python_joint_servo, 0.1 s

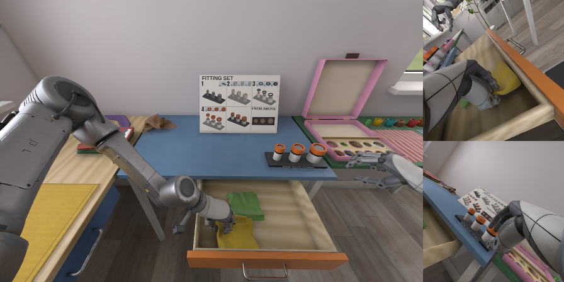R joints -67 96 47 111 -160 -23 -111, 479 -472 862, 56 32 -77, 66 38 64, 28, tips 15 29 134, 26 73 135, 6 73 136, -11 44 71. L joints 95 38 -130 125 -20 -15 100, 378 -31 685, 0 -6 -100, 0 100 -6, 15, tips 16 -35 134, 26 -66 136, 7 -67 135, -11 -43 70. Torso joints 546. Base. Head 0 38. Camera 140 -2 1257, 79 0 -62, 0 -100 0
right.servo_j([-1.163, 1.669, 0.823, 1.933, -2.796, -0.400, -1.929])
right.gripper.move(0.028)
right.move_thumb(0.015, 0.029, 0.134)
right.move_index(0.026, 0.073, 0.135)
right.move_middle(0.006, 0.073, 0.136)
right.move_ring(-0.011, 0.044, 0.071)
left.servo_j([1.659, 0.663, -2.265, 2.173, -0.347, -0.264, 1.750])
left.gripper.move(0.015)
left.move_thumb(0.016, -0.035, 0.134)
left.move_index(0.026, -0.066, 0.136)
left.move_middle(0.007, -0.067, 0.135)
left.move_ring(-0.011, -0.043, 0.070)
torso.move(0.546)
base.move(0.000, 0.000, 0.000)
head.move(0.001, 0.663)

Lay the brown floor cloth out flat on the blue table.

right.move_thumb(0.015, 0.030, 0.134)
right.move_index(0.026, 0.074, 0.135)
right.move_middle(0.006, 0.073, 0.135)
left.servo_j([1.720, 0.626, -2.302, 2.185, -0.307, -0.281, 1.762])
left.gripper.move(0.025)
left.move_thumb(0.015, -0.030, 0.134)
left.move_index(0.025, -0.071, 0.135)
left.move_middle(0.007, -0.071, 0.136)
